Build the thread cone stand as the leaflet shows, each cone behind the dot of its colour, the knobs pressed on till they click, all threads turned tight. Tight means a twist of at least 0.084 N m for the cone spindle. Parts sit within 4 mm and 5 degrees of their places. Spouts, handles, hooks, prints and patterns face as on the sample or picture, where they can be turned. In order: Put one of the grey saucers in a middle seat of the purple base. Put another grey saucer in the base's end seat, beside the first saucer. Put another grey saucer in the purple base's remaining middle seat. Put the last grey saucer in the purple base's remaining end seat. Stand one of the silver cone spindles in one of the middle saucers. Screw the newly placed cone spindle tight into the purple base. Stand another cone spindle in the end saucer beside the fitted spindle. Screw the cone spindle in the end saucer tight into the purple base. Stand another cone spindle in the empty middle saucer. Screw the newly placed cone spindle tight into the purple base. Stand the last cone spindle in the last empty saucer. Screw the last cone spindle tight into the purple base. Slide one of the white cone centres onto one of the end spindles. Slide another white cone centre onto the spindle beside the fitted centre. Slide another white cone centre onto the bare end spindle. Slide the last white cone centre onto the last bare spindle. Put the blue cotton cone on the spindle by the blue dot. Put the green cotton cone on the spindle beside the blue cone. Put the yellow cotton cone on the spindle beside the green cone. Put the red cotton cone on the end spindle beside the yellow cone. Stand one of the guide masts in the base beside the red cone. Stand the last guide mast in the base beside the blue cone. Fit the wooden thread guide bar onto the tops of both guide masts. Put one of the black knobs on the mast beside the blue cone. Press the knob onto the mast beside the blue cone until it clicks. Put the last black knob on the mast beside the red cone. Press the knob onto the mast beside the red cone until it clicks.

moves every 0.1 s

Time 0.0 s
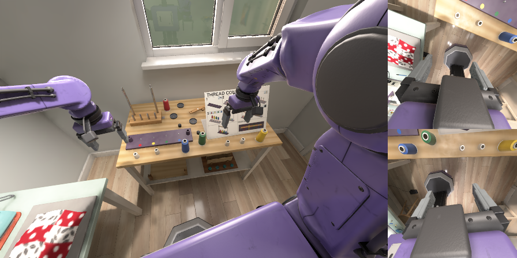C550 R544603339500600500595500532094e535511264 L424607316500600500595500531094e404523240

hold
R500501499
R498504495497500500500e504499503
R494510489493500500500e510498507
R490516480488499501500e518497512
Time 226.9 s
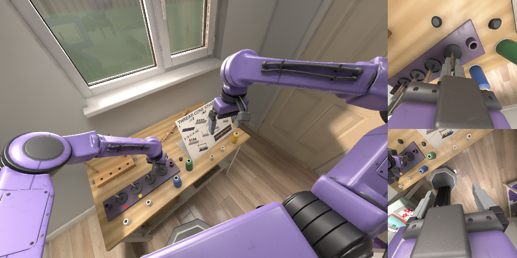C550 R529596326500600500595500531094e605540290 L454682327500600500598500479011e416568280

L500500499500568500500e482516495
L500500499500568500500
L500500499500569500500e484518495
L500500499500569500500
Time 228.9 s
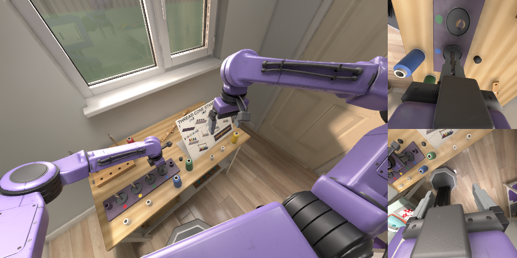C550 R529596326500600500595500531094e605540290 L454682327500600500445500584011e401589273

hold
hold
hold
hold
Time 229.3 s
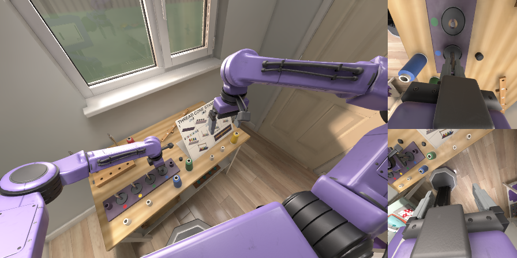C550 R529596326500600500595500531094e605540290 L454682327500600500452500588011e401589273

L500500500500500500511
hold
hold
hold
L500500500500487500500e499500499
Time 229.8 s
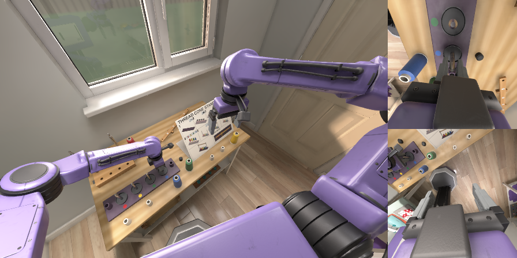C550 R529596326500600500595500531094e605540290 L454682327500600500452500588022e402589273

L500500500500465500500
L500500500500445500500e501494501
L500499500500434500500
L500500499500430500500e503491503
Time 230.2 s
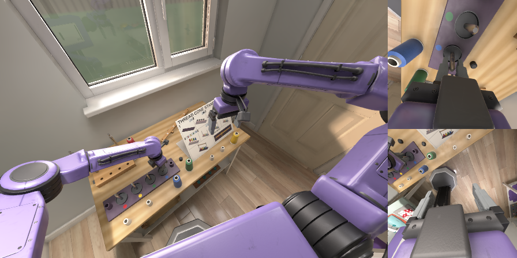C550 R529596326500600500595500531094e605540290 L454682327500600500416500554022e402587274

L500500500500429500500
L500500500500429500500e505490504
L500500500500429500500
L500499500500428500500e504489503
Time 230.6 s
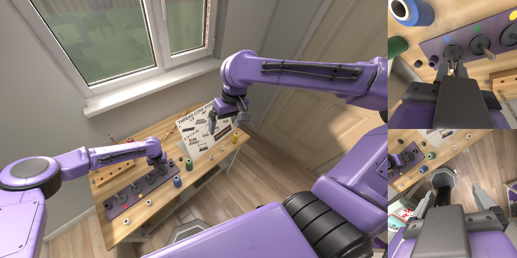C550 R529596326500600500595500531094e605540290 L454682327500600500403500475022e404584275

L500500499500428500500
L500499500500428500500
L500500500500429500500e508487505
L500500500500429500500
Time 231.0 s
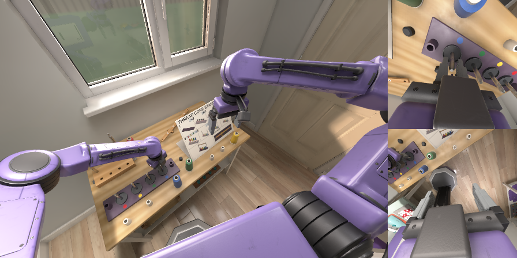C550 R529596326500600500595500531094e605540290 L454682327500600500454500411022e406579277

L499500500500429500500e510487505
L500500500500428500500e511486505
L500499500500428500500
L500499499499429500500e511486504
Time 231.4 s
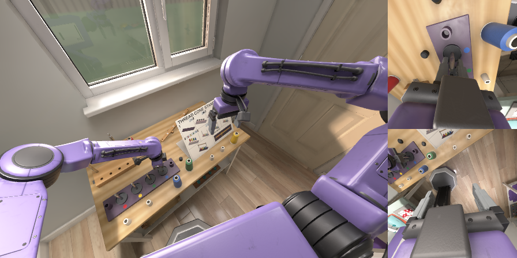C550 R529596326500600500595500531094e605540290 L454682327500600500534500406022e410574278

L500500500499429500500
L500500500500429500500e514485504
L500500500500428500500
L500500500500428500500e517485504
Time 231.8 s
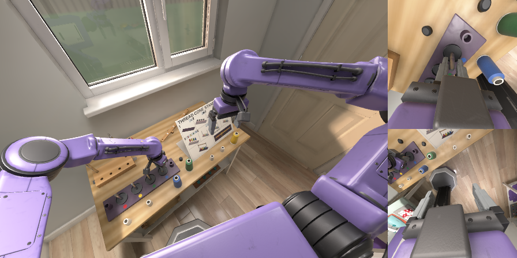C550 R529596326500600500595500531094e605540290 L454682327500600500592500461022e415570280

L500500500500429500500
L499500500500429500500
L499499500500429500500e521484503
L500499500500428500500
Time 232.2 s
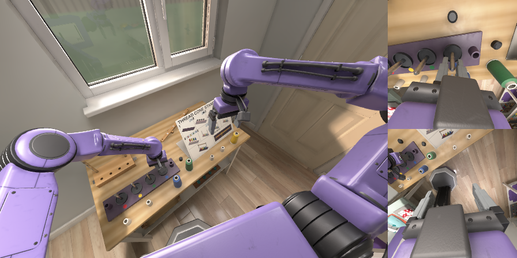C550 R529596326500600500595500531094e605540290 L454682327500600500595500532022e422564281

L500499500500429500500
L500500500500429500500e524488502
L500500500500429500500
L500500500500429500500
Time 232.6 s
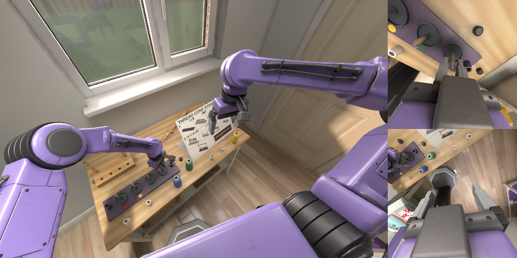C550 R529596326500600500595500531094e605540290 L454682327500600500540500592022e430560282

L500500500500429500500
L500499500500429500500e525493500
L500500500500429500500
L499499500500441500500
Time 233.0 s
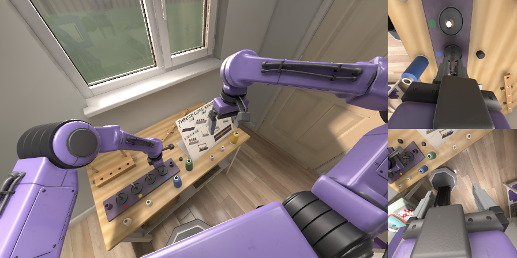C550 R529596326500600500595500531094e605540290 L454682327500600500450501587022e439557282

L500500500501463500500
hold
L500500500
hold
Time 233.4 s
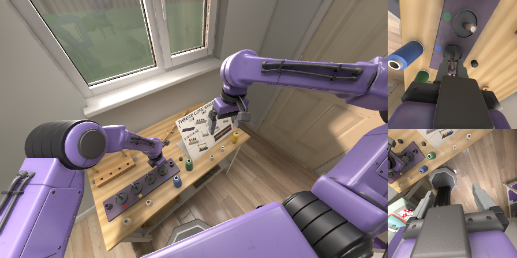C550 R529596326500600500595500531094e605540290 L454682327500600501425500566022e442557282

hold
L500500500500500500478
hold
hold
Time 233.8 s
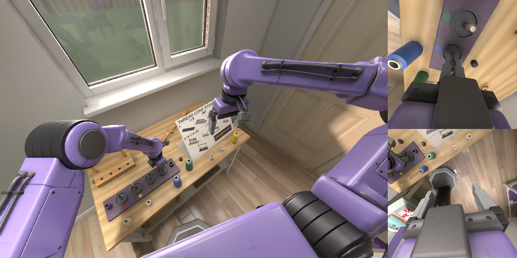C550 R529596326500600500595500531094e605540290 L454682327500600501425500566011e443557282

hold
L500500500499513500500
L500500499499535500500e484503501
L500500499500555500500
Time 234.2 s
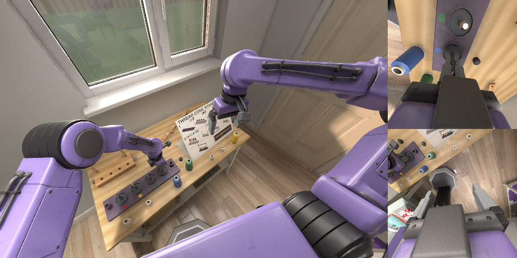C550 R529596326500600500595500531094e605540290 L454682327500600500441500581011e441557282

L500500499500566500500
L500500499500570500500e472508500
L500500499500571500500
L500500499500571500500
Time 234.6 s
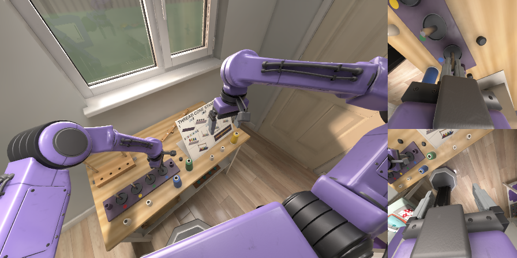C550 R529596326500600500595500531094e605540290 L454682327500600500518500598011e432559282

L500500499499571500500e473513499
L500500499499571500500
L500500499500571500500e471516497
L500500499500571500500
